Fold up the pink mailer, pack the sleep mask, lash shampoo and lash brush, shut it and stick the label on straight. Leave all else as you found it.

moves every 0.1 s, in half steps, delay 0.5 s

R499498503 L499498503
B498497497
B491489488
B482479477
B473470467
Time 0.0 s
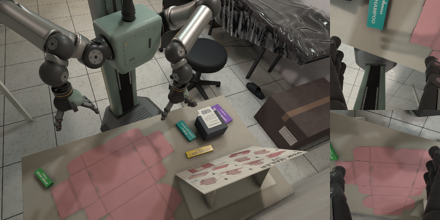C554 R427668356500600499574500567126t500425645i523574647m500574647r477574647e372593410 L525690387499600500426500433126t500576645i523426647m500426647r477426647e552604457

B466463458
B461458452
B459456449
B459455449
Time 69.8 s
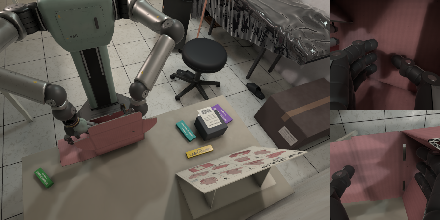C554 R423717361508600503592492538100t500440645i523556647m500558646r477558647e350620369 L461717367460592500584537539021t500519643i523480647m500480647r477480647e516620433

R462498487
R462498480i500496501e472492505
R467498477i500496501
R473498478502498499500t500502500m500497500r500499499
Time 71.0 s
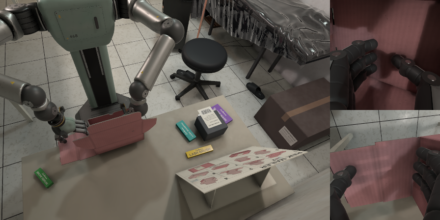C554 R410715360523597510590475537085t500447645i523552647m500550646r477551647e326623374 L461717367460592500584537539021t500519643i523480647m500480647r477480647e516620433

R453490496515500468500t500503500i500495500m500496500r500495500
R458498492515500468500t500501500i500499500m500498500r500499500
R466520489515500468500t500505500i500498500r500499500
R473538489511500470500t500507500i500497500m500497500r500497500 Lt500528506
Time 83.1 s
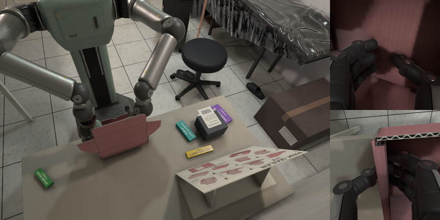C554 R439716354499600500592501539004t500488643i523510645m500510644r477510645e378612374 L472717361464593491586537536022t500519644i523480647m500480647r477480647e518620435

R526508485t500505498i500498499m500498499r500498499 L525506487491500497500e506500505
R512508497t500499500i500501500m500501500r500501500 L512482499t500522505e506482508
L506450513499498488500t500524503i500497500m500497500r500496500
L502420528501496480500t500518500i500495500m500495500r500495500
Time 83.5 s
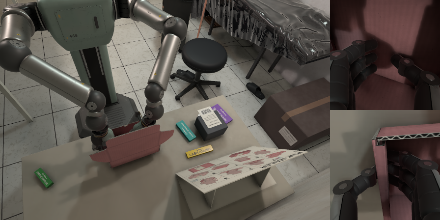C554 R453716344500600500592500539004t500488643i523510645m500510644r477510645e393616379 L486717351469592478587537533021t500518644i523480647m500480647r477480647e520621437

R497498502 L499408542501496473500t500497498
Rt500499500i500501500m500502500r500502500 L499418544501496470500t500488497
Rt500495500i500506500m500506500r500506500 L499450527501496480500t500486497
Rt500488501i500513501m500511501r500511501
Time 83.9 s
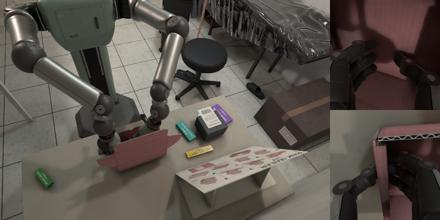C554 R456717342500600500592500539007t500487643i523511645m500511644r477511645e396618380 L490714350471592475588536532035t500532648i523480647m500480647r477480647e521616439

Rt500488501i500513501m500510501r500511501
Rt500492501i500508501m500508501r500508501 Lt500497499
R498498504t500496501m500504501
R498496504t500498501r500502501 L496498505
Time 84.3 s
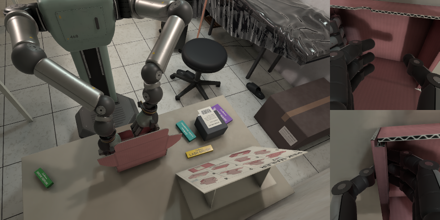C554 R457717342500600500592500539009t500486643i523513645m500513645r477512645e396618380 L490696357491596474592518534041t500534647i523475647m500475647r477475647e521602444

R497488502m500501501
R497478502
R498460501
R498440501
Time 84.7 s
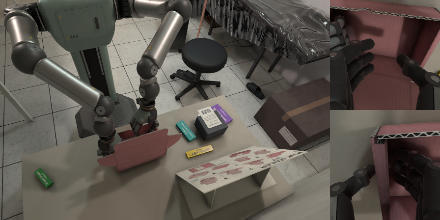C554 R457718342500600500592500539030t500475644i523525646m500523646r477523646e396618380 L491696357492596475592517535035t500528645i523475647m500475647r477475647e520602443

R497424502
R495422503
R497450502
R498482501
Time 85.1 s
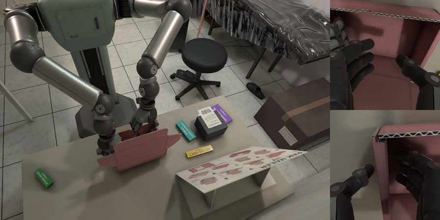C554 R457714342500600500592500539033t500474645i523525646m500525647r477525647e395615380 L490696358492596475592517535034t500527645i523475647m500475647r477475647e520601443

hold
hold
R497500502500502500500
hold
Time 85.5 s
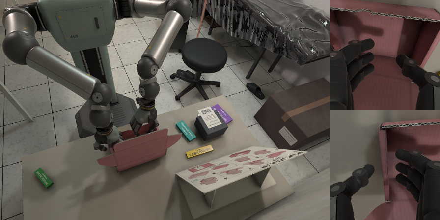C554 R457698342500600500592500539033t500474645i523525646m500525647r477525647e394607382 L490696358492596475592517535034t500527645i523475647m500475647r477475647e520601443

L498496504
L498496504
L498496504
hold
